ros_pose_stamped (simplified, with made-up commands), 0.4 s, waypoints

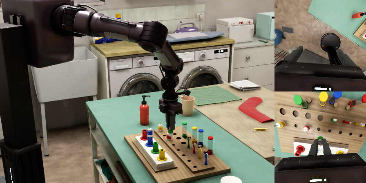R 413 -389 131, 1 0 -100, -19 -98 0, 15. L 369 299 534, 0 0 -100, 0 -100 0, 110. Base. Camera -718 -1385 809, 65 69 -32, 72 -69 -3
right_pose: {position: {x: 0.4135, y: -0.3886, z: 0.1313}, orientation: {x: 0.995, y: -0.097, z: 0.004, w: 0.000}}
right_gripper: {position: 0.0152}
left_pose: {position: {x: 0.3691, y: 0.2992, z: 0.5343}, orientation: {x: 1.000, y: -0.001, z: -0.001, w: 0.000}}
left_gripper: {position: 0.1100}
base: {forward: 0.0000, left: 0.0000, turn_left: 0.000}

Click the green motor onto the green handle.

right_pose: {position: {x: 0.3245, y: -0.3946, z: 0.1553}, orientation: {x: 0.995, y: -0.095, z: -0.002, w: 0.000}}
right_gripper: {position: 0.0002}
left_pose: {position: {x: 0.3677, y: 0.2978, z: 0.5343}, orientation: {x: 1.000, y: -0.001, z: 0.000, w: 0.000}}
base: {forward: -0.0001, left: 0.0001, turn_left: 0.000}
